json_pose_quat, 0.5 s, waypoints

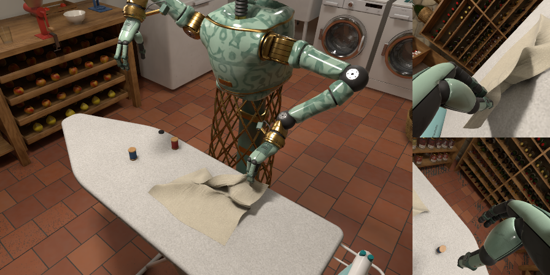R 429 -109 1234, -7 3 -100, 99 15 -6, 63, tips 13 2 105, 18 76 106, 3 77 105. L 356 280 950, 31 0 -95, -95 0 -31, 0, tips 12 -33 105, 16 -43 105, 4 -43 106. Camera 958 620 1618, -60 -52 -61, -65 76 0
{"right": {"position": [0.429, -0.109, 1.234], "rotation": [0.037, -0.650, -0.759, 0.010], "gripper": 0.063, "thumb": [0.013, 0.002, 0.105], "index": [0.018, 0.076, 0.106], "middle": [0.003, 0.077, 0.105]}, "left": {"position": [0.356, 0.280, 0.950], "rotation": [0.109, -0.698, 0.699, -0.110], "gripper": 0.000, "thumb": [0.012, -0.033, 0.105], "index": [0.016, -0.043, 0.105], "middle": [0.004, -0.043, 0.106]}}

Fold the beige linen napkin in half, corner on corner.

{"right": {"position": [0.420, -0.021, 1.184], "rotation": [0.123, -0.519, -0.846, -0.010], "gripper": 0.043, "thumb": [0.013, 0.012, 0.105], "index": [0.018, 0.066, 0.106], "middle": [0.003, 0.067, 0.105]}, "left": {"position": [0.357, 0.281, 0.949], "thumb": [0.014, -0.050, 0.099], "index": [0.017, -0.033, 0.102], "middle": [0.004, -0.037, 0.103]}}
